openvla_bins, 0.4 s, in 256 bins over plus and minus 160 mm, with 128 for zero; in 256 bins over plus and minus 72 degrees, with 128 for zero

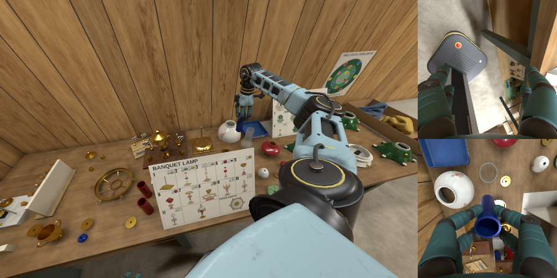R 172 -118 728, 0 70 71, 14 70 -70, 13, tips 19 -14 130, 19 15 130, -19 15 131, -19 -15 130. L -254 511 431, 21 42 88, 4 -91 42, 112, tips 19 66 131, 19 -66 131, -19 -66 131, -19 66 131. Base. Head -42 45. Camera 1458, 0 -71 -71

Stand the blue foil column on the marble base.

124 112 111 129 127 127 0 128 128 128 128 128 128 128 128 128 128 128 128 128 128 128 128 128 128 255 128 128 128 128 128 128 128 128 128 128 128 128 128 128 128 128 128
